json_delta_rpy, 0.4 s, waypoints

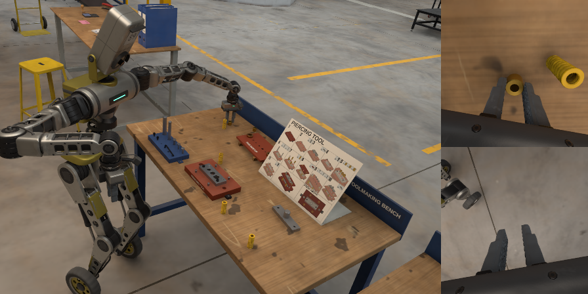R 375 -360 191, 0 0 -100, 87 -49 0, 22. L 334 698 27, 0 0 -100, -71 -71 0, 25. Base. Camera 1085 -1142 1032, -34 79 -51, 89 45 10

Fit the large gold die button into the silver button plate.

{"right": {"position": {"x": -0.4, "y": -0.4, "z": 0.0}, "rotation": {"roll": 0.1, "pitch": -0.3, "yaw": 0.8}}, "left": {"position": {"x": 0.4, "y": -0.4, "z": 19.0}, "grip": 0.00}}
